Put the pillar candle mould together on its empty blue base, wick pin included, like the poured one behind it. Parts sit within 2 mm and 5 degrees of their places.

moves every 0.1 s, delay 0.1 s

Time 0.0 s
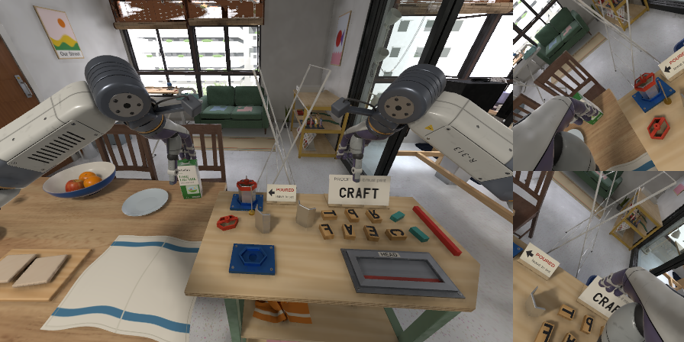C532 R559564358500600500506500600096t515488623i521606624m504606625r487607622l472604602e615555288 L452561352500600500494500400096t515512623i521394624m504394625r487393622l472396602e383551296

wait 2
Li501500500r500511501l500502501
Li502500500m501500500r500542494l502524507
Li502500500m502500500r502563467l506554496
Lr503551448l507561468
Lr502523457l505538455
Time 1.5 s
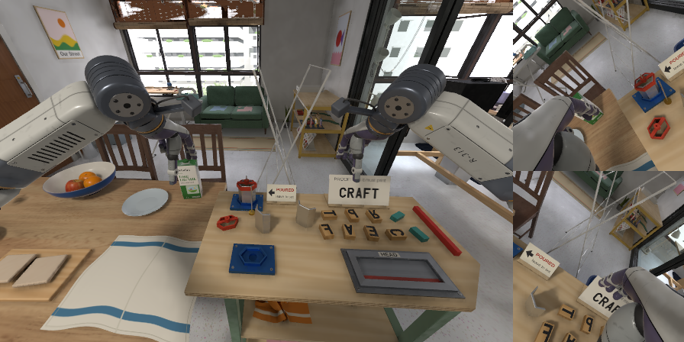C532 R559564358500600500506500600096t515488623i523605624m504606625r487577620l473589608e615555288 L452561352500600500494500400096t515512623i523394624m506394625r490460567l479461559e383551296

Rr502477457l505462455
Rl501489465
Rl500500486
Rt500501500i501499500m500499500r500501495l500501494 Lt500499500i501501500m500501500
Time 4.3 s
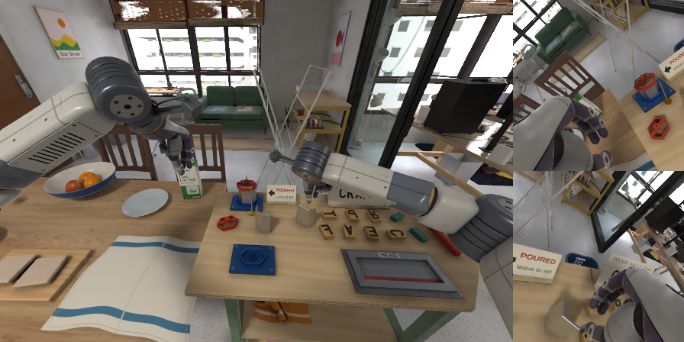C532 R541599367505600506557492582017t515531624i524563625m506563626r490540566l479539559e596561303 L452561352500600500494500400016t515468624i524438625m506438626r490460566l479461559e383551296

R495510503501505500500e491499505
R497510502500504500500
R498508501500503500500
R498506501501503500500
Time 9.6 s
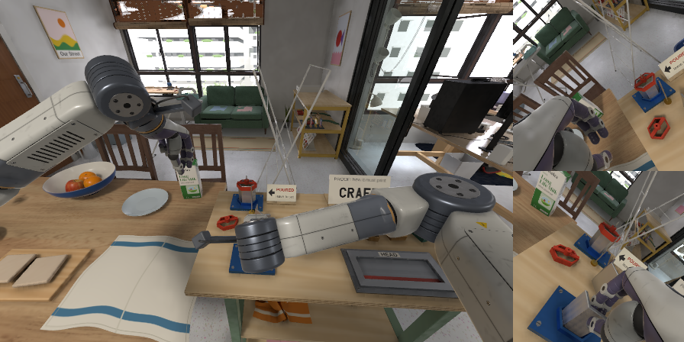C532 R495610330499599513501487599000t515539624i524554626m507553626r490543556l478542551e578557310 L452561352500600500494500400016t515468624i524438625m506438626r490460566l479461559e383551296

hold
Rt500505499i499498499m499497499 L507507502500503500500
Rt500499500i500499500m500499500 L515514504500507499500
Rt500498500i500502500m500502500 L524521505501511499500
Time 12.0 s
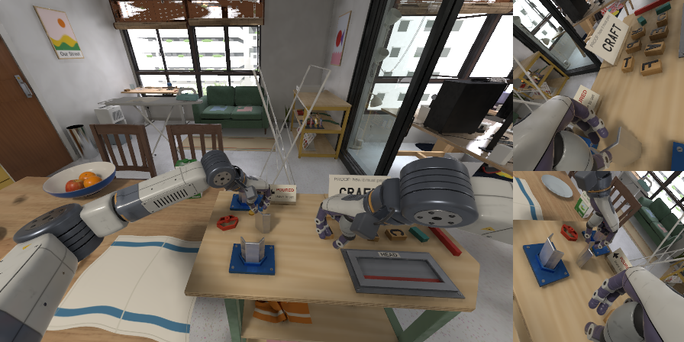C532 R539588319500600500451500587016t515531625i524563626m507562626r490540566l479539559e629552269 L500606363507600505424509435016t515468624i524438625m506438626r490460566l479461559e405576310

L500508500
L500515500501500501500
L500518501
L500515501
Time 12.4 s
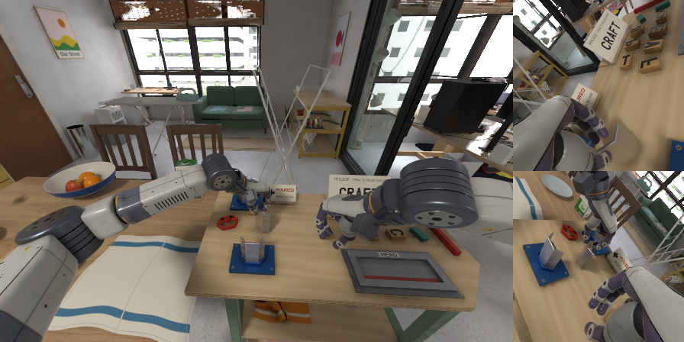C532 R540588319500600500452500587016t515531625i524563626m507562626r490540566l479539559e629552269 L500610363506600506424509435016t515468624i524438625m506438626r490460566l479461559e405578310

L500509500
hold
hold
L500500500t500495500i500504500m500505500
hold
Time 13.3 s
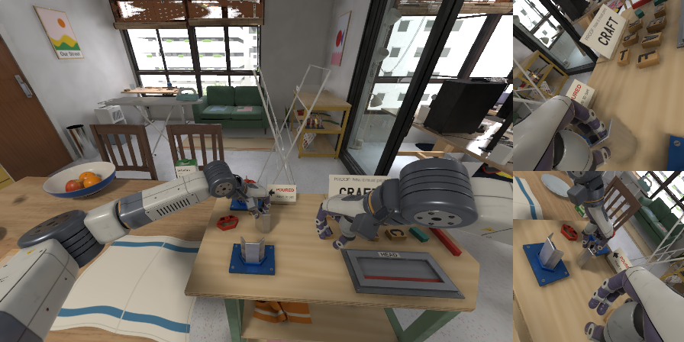C532 R540588319500600500452500587016t515531625i524563626m507562626r490540566l479539559e629552269 L500613363506600506424509435003t515463624i524444625m506445625r490460566l479461559e405579309

Lt500501500i500505500m500499500
Lt500497499i500501500m500501500
Lt500491497i499501498m500502498r500499498l500500499
Lt501488496i499501498m500504498r500500497l500500497
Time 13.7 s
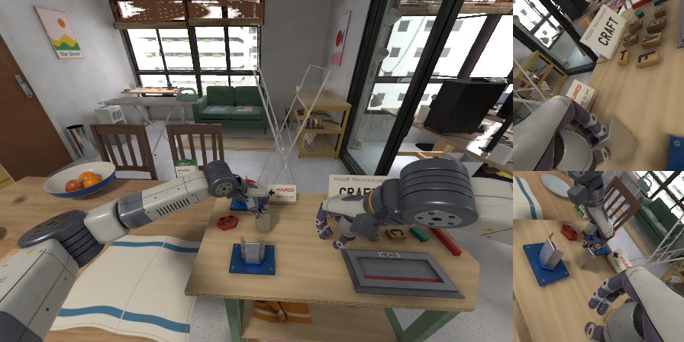C532 R540588319500600500452500587016t515531625i524563626m507562626r490540566l479539559e629552269 L500613363506600506424509435002t515463625i524446626m506446626r490460566l479461559e405579309

L500499500500501500500t501490497i499503499r500500497l501500497
L500494500500504500500t501492498i499505499r500500497
L500489500500508500500r500500497l501499498
L500488500500513501500r500500497l500500498
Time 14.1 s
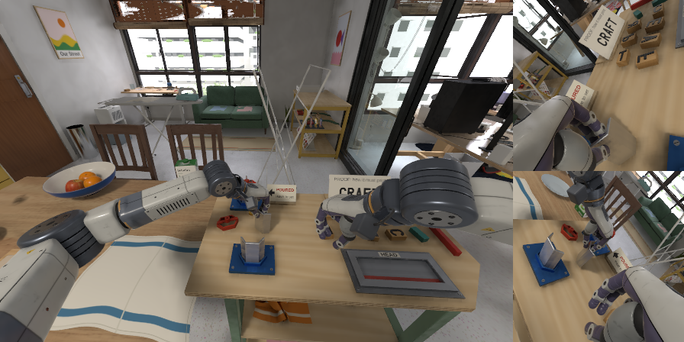C532 R540588319500600500452500587016t515531625i524563626m507562626r490540566l479539559e629552269 L500611363506600506422509438000t515461624i524445626m506446625r490460562l479461556e405578309

L500490500500517501500
L501492500500519501500i499504498r500499497l500500498
L501492500500519501500
L500492500499519501500e507493505
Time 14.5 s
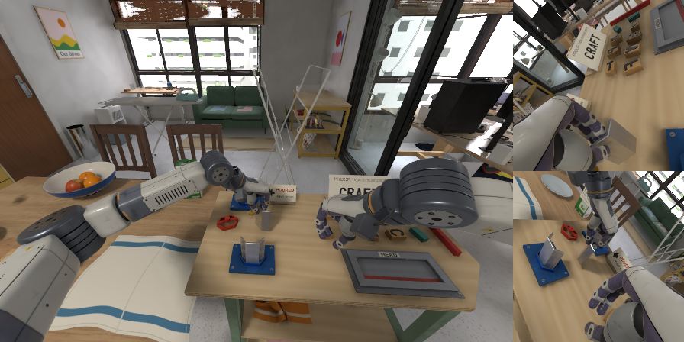C532 R540588319500600500452500588016t515531625i524563626m507562626r490540566l479539559e629552269 L500608363506600505409507459000t515461624i524445625m506446625r490460559l479460554e407576311

L499492499499519501500m500505498r500499498l500499498
L499493498500520501500
L500495497500520501500
L499495497500519501500r499499499l500499499
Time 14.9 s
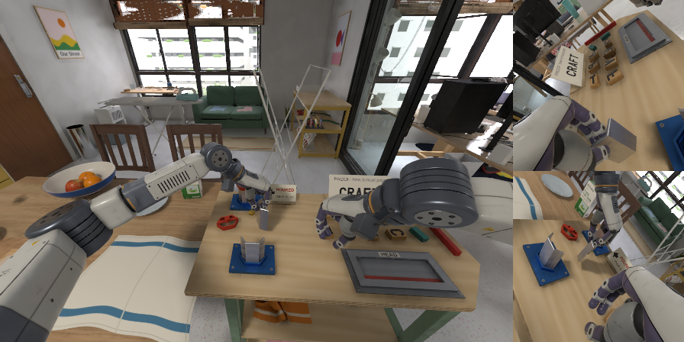C532 R540588319500600500452500587016t515531625i524563626m507562626r490540566l479539559e629552269 L500604362505600502401506485000t516461624i524445625m507446625r490459557l478459551e410575313

L499496495500519501500
L499497494499519501500
L499497494499519501500
L498498494499519501500
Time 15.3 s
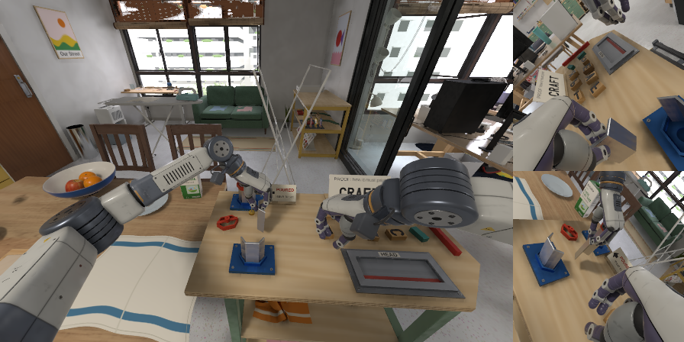C532 R540588319500600500452500587016t515531625i524563626m507562626r490540566l479539559e629552269 L500603360504600500401504513000t516461624i524445625m507446625r490458556l478458551e415574315

L498498493500519500500
L498498493500519500500
L499498493499519500500
L499498493499519501500e514493505
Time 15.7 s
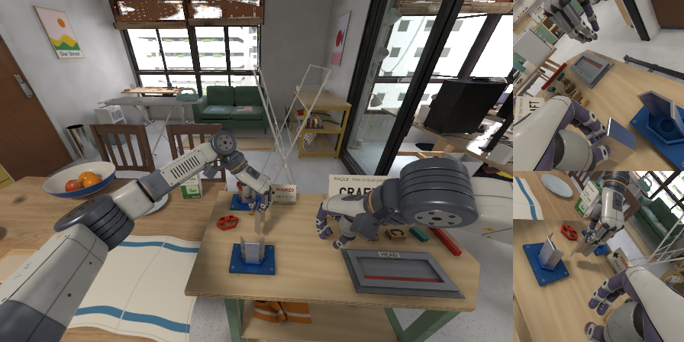C532 R540588319500600500452500587016t515531625i524563626m507562626r490540566l479539559e629552269 L499602357504600499408504539000t516461624i524445625m507446625r490458556l478458551e420574316

L499498493499519501500
L498498493499519500500
L498498492499519500500
L498498493499519500500
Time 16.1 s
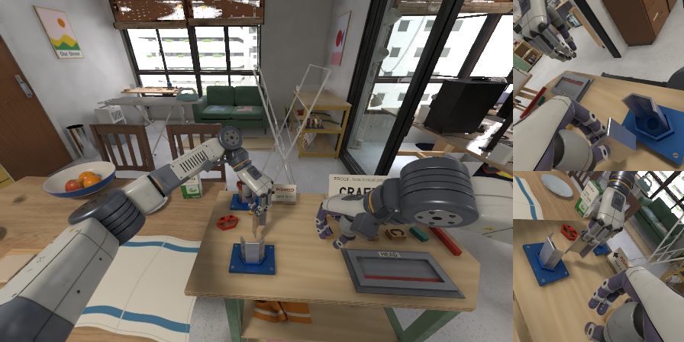C532 R540588319500600500452500587016t515531625i524563626m507562626r490540566l479539559e629552269 L498601354503600497422505563000t516461624i524445625m507446625r490458556l478458551e426572318

L499498493499519500500
L498498493499519500500
L498498493500519500500e513493503
L498498493500519500500e512490503
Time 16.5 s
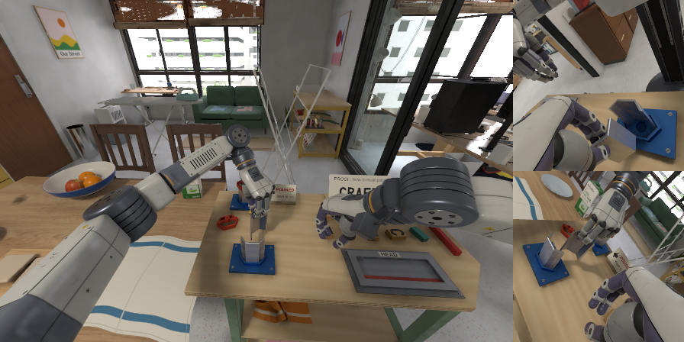C532 R540588319500600500452500587016t515531625i524563626m507562626r490540566l479539559e629552269 L497601351502600495442506582000t516461624i524445625m507446625r490458556l478458551e432570319

L499498492499520499500e512487503
L499499493499519499500e511485503
R500500500 L499499494499519499500e512485503
L498500494499519500500e511489501
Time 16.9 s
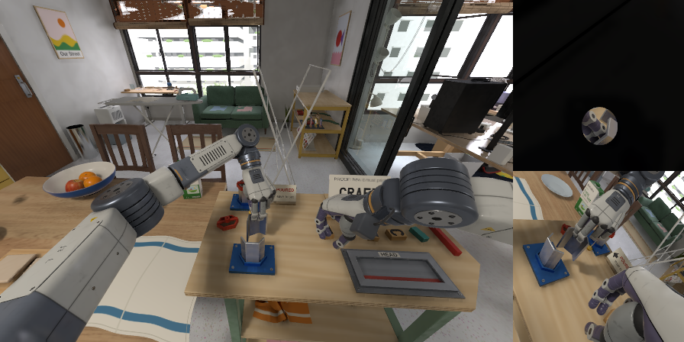C532 R540588319500600500452500587016t515531625i524563626m507562626r490540566l479539559e629552269 L497600348502600494468507594000t516461624i524445625m507446625r490458556l478458551e436565320

L499501493499519500500e509485500
L499502492499518500500e507481501
Re500500500 L498504490499517499500e504482500
L499508488499513499500e499488499
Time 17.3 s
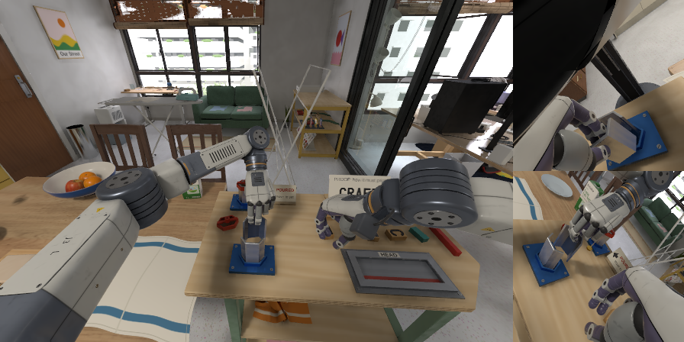C532 R540588319500600500452500587016t515531625i524563626m507562626r490540566l479539559e629552269 L496601345501600492494508599000t516461624i524445625m507446625r490458556l478458551e439558321

L499510488500508500500e497492500
L499507493500504500500e496496499
Le499498500
hold
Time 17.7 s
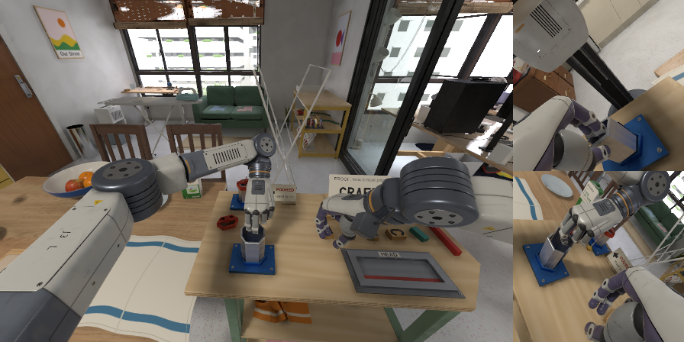C532 R540587319500600500452500587016t515531625i524563626m507562626r490540566l479539559e629551269 L496604341501600492505508600000t516461624i524445625m507446625r490458556l478458551e438555320

hold
L500503497500503499500
L500506495500506498500
L500509496
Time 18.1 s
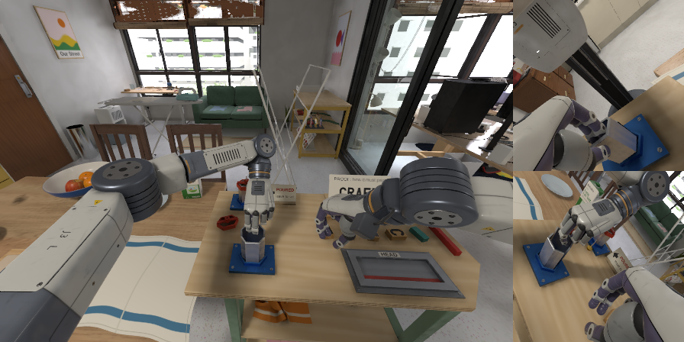C532 R540588319500600500452500587016t515531625i524563626m507562626r490540566l479539559e629552269 L496605340501600492508508599000t516461624i524445625m507446625r490458556l478458551e438556320

L500510498
L500510499
L500509499
L500506500i500503499r500499499
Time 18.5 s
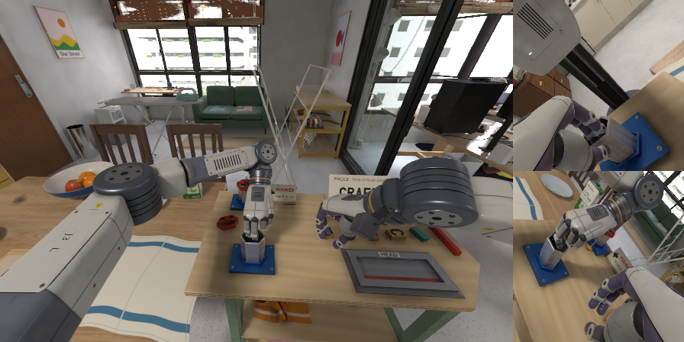C532 R540588319500600500452500587016t515531625i524563626m507562626r490540566l479539559e629552269 L496609340502600491510508599000t516461624i524445625m507446625r490458556l478458551e438559320

hold
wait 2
Lt500496499i499502500m499502499
Lt499500500i499500500m500501500
Lt500502500i500498500m500498500
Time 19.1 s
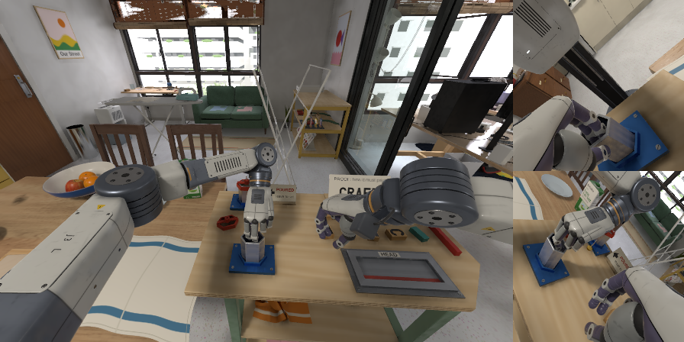C532 R540588319500600500452500587016t515531625i524563626m507562626r490540566l479539559e629552269 L496610340502600491510508599001t516461625i524445626m506446625r490457556l478458551e438559321

Lt500504500i500496500m501496500
Lt500508500i501491500m500490500r500501502l500501501
Li500494500r500502506l501502505
Li500496500m499495500r500501504l500501504
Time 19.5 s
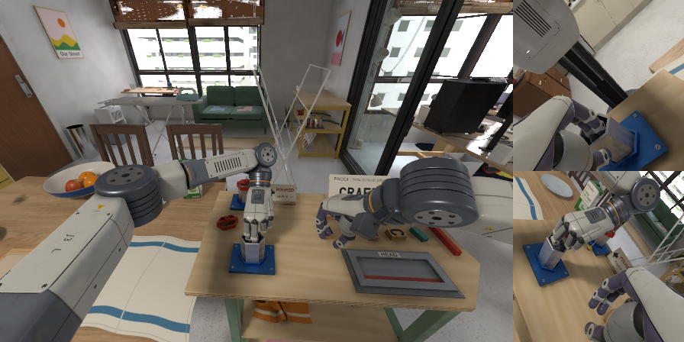C532 R540588319500600500452500588016t515531625i524563626m507562626r490540566l479539559e629552269 L496610340502600491510508599016t515468625i524438625m507438625r490459558l478460552e438559320

Lr500503504l501502504
Lr500501505l501501504
Ll501500504
Lr500499503
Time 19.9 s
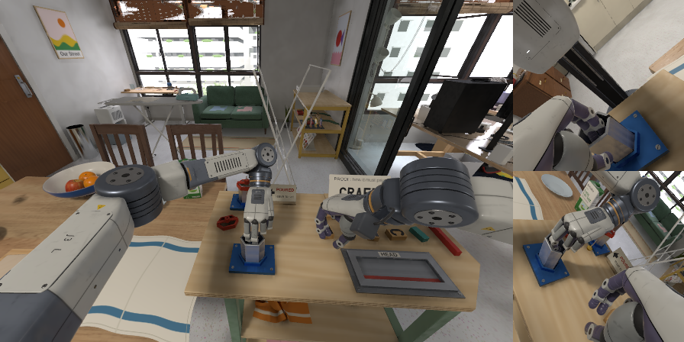C532 R540588319500600500452500587016t515531625i524563626m507562626r490540566l479539559e629552269 L496610340502600491510508599019t515470625i524437625m506436625r490460564l479461558e438559321

Lr500500502
L500495500r500500501l500500501
L500487500500499500500
L499484499501494499500
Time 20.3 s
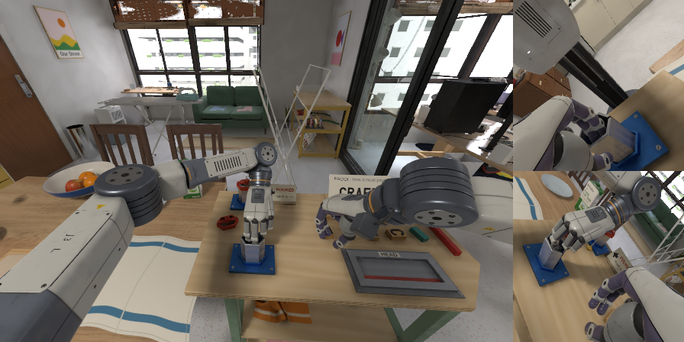C532 R540588319500600500452500587016t515531625i524563626m507562626r490540566l479539559e629552269 L496608340502600491510508599019t515470625i524437625m506436625r490460566l478461559e438558320

L499487499503488497500e482491499
L499491500503484495500
L498493502503482495500
L498495503503482495500
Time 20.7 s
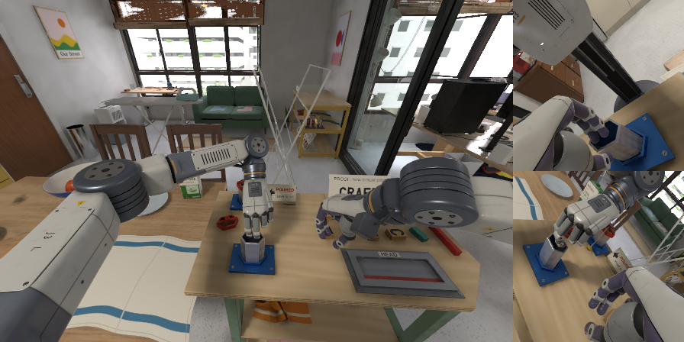C532 R540587319500600500452500587016t515531625i524563626m507562626r490540566l479539559e629552269 L496603340508600497489504599019t515470625i524437625m506436625r490460566l478461560e429556320

L498497504503482494500
L498498505502483494500
L497498506502483494500e475499493
L498497507502482494500
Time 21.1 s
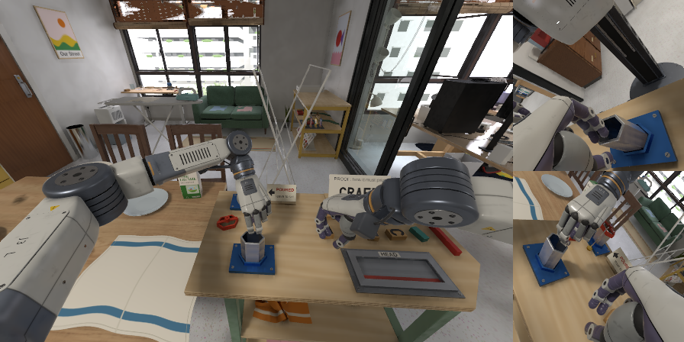C532 R540587319500600500452500587016t515531625i524563626m507562626r490540566l479539559e629552269 L495602342516599503465503594019t515470625i524437625m506436625r490460566l478461560e418556317

L498497507502482493500
L498498506501483493500
L497498506500483492500
L497498506500483492500
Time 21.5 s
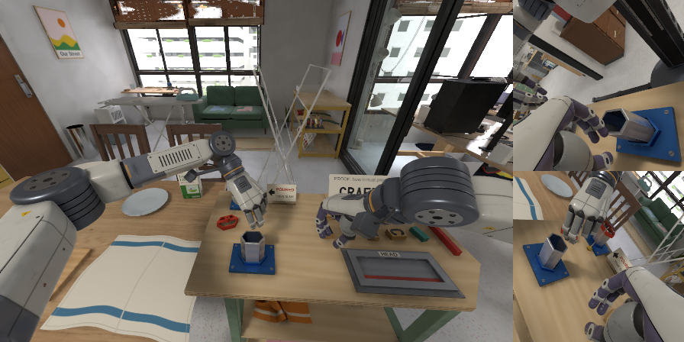C532 R540587319500600500452500587016t515531625i524563626m507562626r490540566l479539559e629551269 L495601345524597510443506582019t515470625i524437625m506436625r490460566l478461560e408558314

L498499506500483492500
L498498506500483492500e477504488
L498498506499483492500e480503489
L497498506499483491500
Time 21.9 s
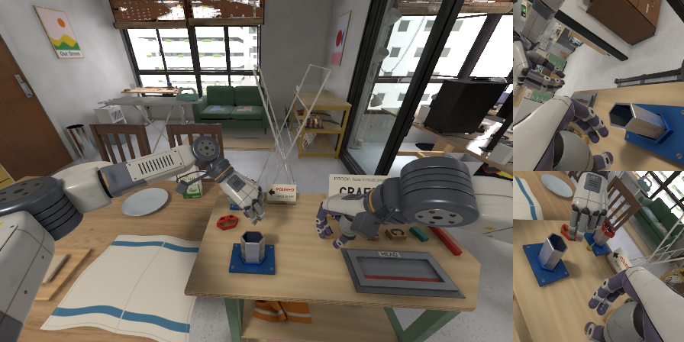C532 R540587319500600500452500587016t515531625i524563626m507562626r490540566l479539559e629552269 L494600348532593517426513565019t515470625i524437625m506436625r490460566l478461560e399560309

L498499506499484491500
L497499506499484491500
L498498507498484490500
L498498507498484490500
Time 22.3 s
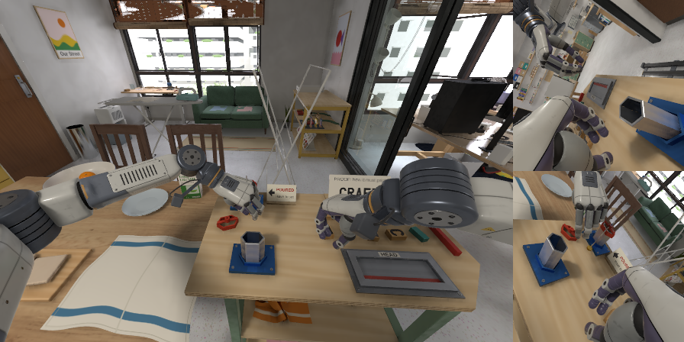C532 R540588319500600500452500587016t515531625i524563626m507562626r490540566l479539559e629552269 L493599351539589523415526546019t515470625i524437625m506436625r490460566l478461560e392564304

L498498506497485490500
L498498506497484490500e486505488
L498499506497485489500e487506488
L498499506497485489500e488507488
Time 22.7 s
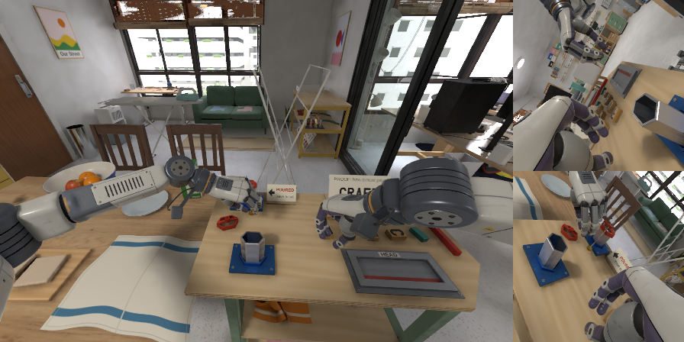C532 R540588319500600500452500587016t515531625i524563626m507562626r490540566l479539559e629552269 L493598354546584529412540525019t515470625i524437625m506436625r490460566l478461560e386567299

L497499506496485489500e489506489
L498498506496486489500
L498498506496486488500
L498499507496486488500
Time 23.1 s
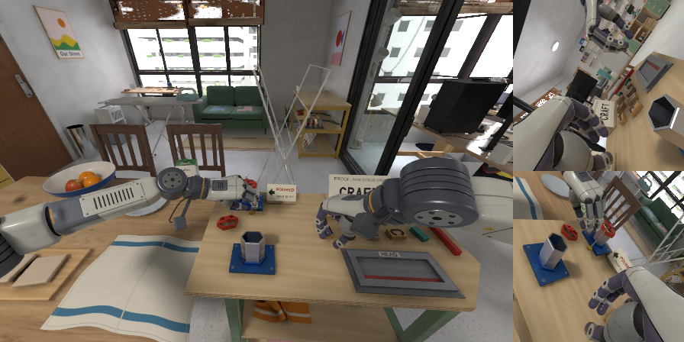C532 R540587319500600500452500587016t515531625i524563626m507562626r490540566l479539559e629552269 L492597357553578535416555504019t515470625i524437625m506436625r490460566l478461560e381569294

L498499506495486488500
L498499506495487488500
L498498507495487488500
L499499507495487487500
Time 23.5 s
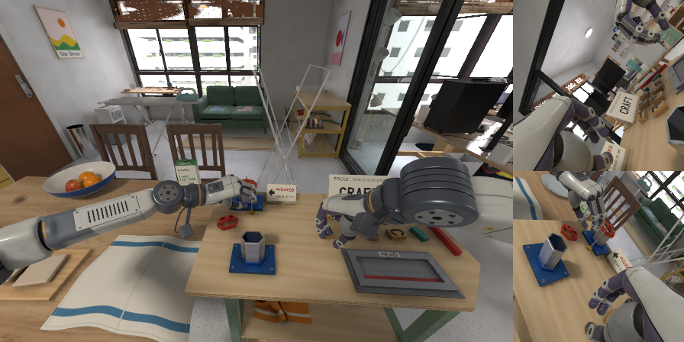C532 R540587319500600500452500587016t515531625i524563626m507562626r490540566l479539559e629552269 L492596360558571540428568484019t515470625i524437625m506436625r490460566l478461560e379574291

L499499506494488487500
L498499506494488487500
L498498506494488487500
L498499506493489487500
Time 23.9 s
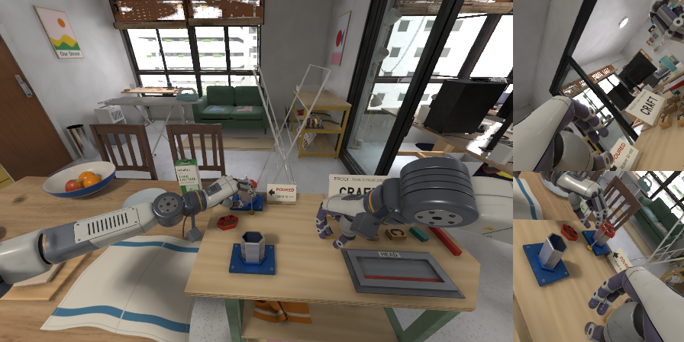C532 R540587319500600500452500587016t515531625i524563626m507562626r490540566l479539559e629552269 L491595362563563545447578467019t515470625i524437625m506436625r490460566l478461560e379579289

L499499506493489486500
L499499507493489486500e504523494
L499499507493490486500e506524494
L498499507493491486500e506521495
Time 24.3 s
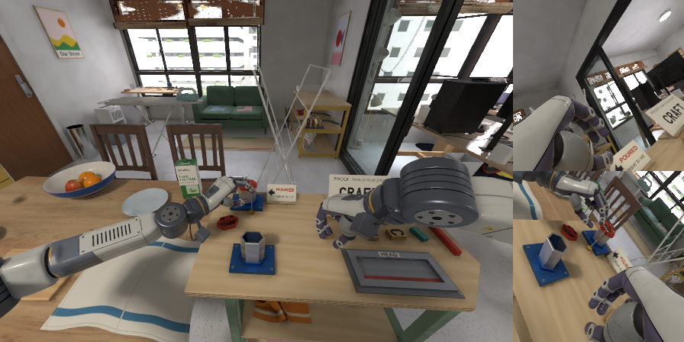C532 R540588319500600500452500587016t515531625i524563626m507562626r490540566l479539559e629552269 L491595365568555549469582452019t515470625i524437625m506436625r490460566l478461560e380588286

L498499506493490486500
L499499506493490485500
L499498507492491485500
L498499507492492485500
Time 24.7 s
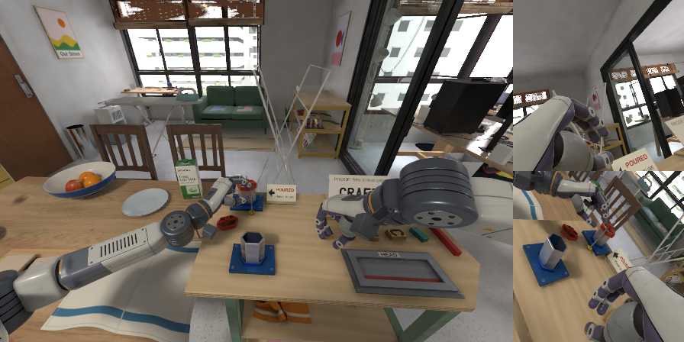C532 R540588319500600500452500587016t515531625i524563626m507562626r490540566l479539559e629552269 L490594368572545552494580440019t515470625i524437625m506436625r490460566l478461560e383595285

L498498507492492485500
L499499506492493485500
L499499506492493485500
L499499507491493485500
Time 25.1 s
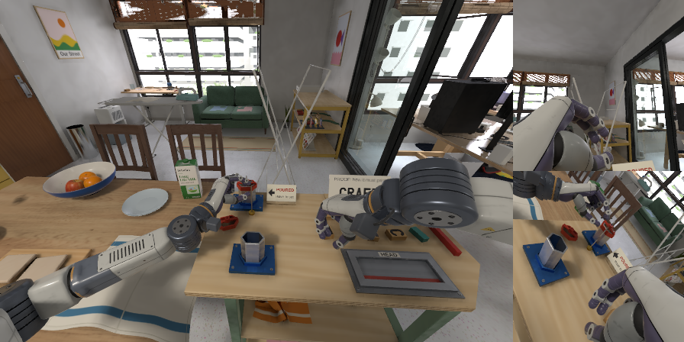C532 R540588319500600500452500588016t515531625i524563626m507562626r490540566l479539559e629552269 L489593371575535556517571432019t515470625i524437625m506436625r490460566l478461560e387601285

L499499507491494485500
L499498507492495485500
L498500506491495484500
L498499506491495484500
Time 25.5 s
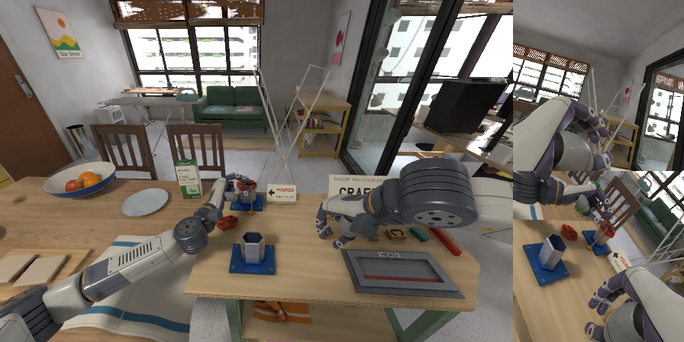C532 R540588319500600500452500587016t515531625i524563626m507562626r490540566l479539559e629552269 L489592374578526558537556426019t515470625i524437625m506436625r490460566l478461560e392606285

L499499507491495484500
L499498507491496484500
L499499507490497484500
L498500506491497484500
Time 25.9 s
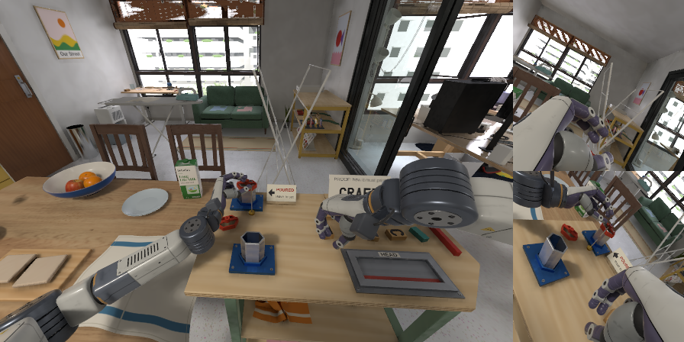C532 R540588319500600500452500587016t515531625i524563626m507562626r490540566l479539559e629552269 L488591377579514559553532422019t515470625i524437625m506436625r490460566l478461560e396610285

L499501506491497484500
L499502505491498485500e512512498
L500503504491499485500e511511497
L500504502492499486500
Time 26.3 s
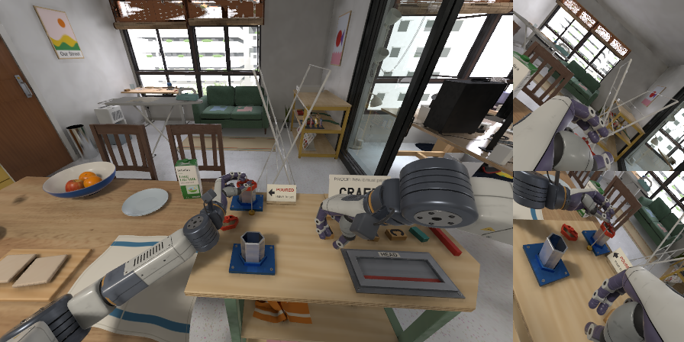C532 R540588319500600500452500587016t515531625i524563626m507562626r490540566l479539559e629552269 L488591379580505560559512420019t515470625i524437625m506436625r490460566l478461560e400615284

L500503501494499489500
L500503500496499493500
L500501500498500497500
hold
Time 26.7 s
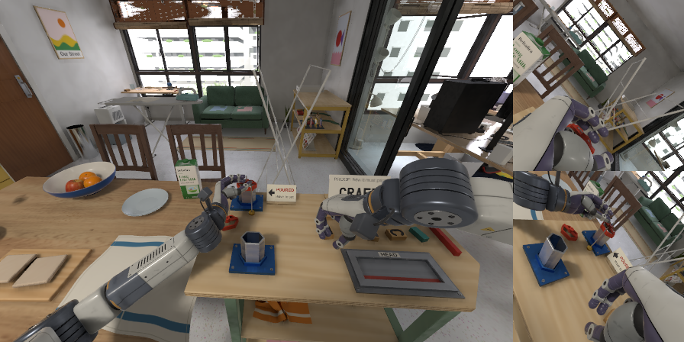C532 R540588319500600500452500587016t515531625i524563626m507562626r490540566l479539559e629552269 L488592379579500561561500421019t515470625i524437625m506436625r490460566l478461560e402617283

L500500500
hold
L501504501
L504511503
L507517505
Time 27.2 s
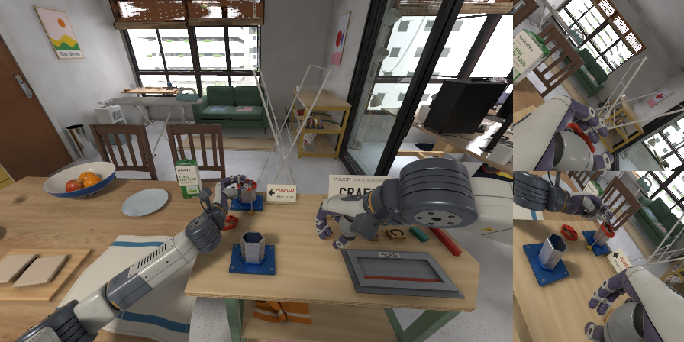C532 R540588319500600500452500587016t515531625i524563626m507562626r490540566l479539559e629552269 L488594380580500561561500420019t515470625i524437625m506436625r490460566l478461560e403618283

L508519506
L507519506
L507516505
L505511503
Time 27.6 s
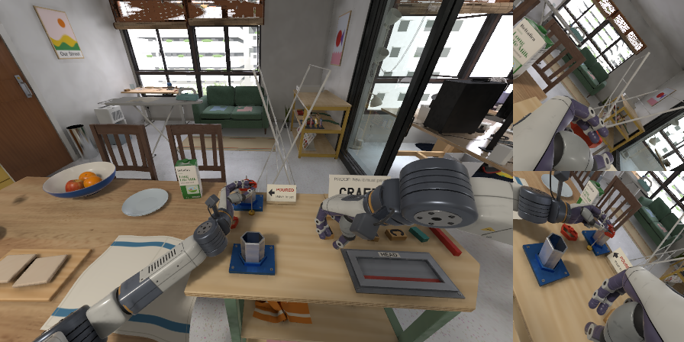C532 R540588319500600500452500588016t515531625i524563626m507562626r490540566l479539559e629552269 L492602382580500560560500420019t515470625i524437625m506436625r490460566l478461560e408621282

L502506502
hold
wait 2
Lt500494500i500505500m500505500
hold
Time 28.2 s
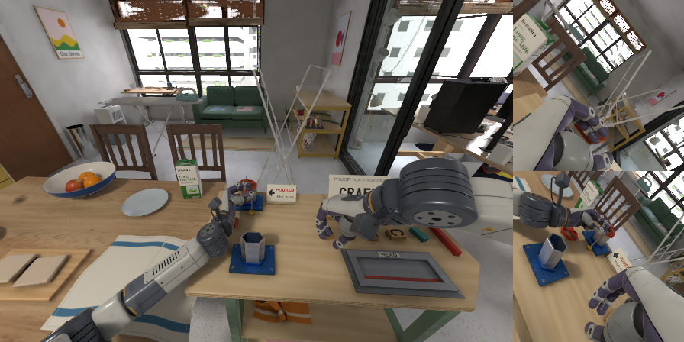C532 R540588319500600500452500587016t515531625i524563626m507562626r490540566l479539559e629552269 L492603383580500561561500420019t515470625i524437626m506437625r490460566l478461560e409622282

Lt500494500i500506500m500505500
Lt500494500i500506500m500505500
Lt499494500i500506500m500505500
Lt499494500i499506500m500505500
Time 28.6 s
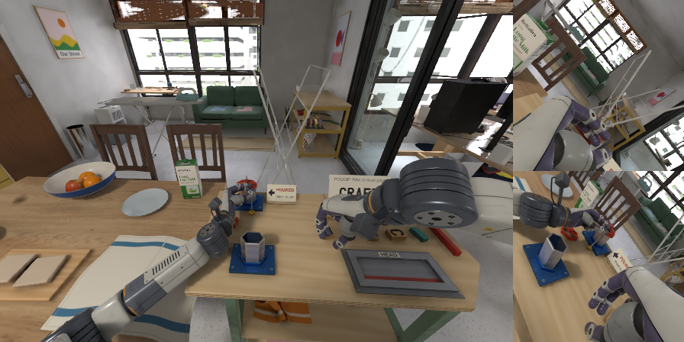C532 R540588319500600500452500587016t515531625i524563626m507562626r490540566l479539559e629552269 L492603383580500561561500420004t515462625i524444626m506443626r490460566l478461560e409622282

L500494500t500497499i499502499
L500485500500501501500t501493497i499503498m500502498r500500499l501500499
L500474499500504501500t501490496i499504498m500502498r500500497l501500497
L500464498499507502500t501490497m500503498e478469520
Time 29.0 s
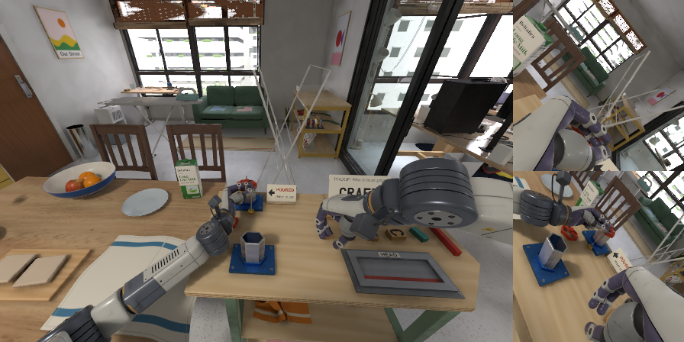C532 R540588319500600500452500587016t515531625i524563626m507562626r490540566l479539559e629552269 L492599383580501560560500420000t515461625i524446626m506446625r490460565l479461559e406619284

L501463491499508502500i499505499r500500497l500500497e463444528
L501470481499508502500t501492498r500500497l500500498e455424528
L499477473499508501500e458415522
L498481464499509501500r500499497l500499498e465424510
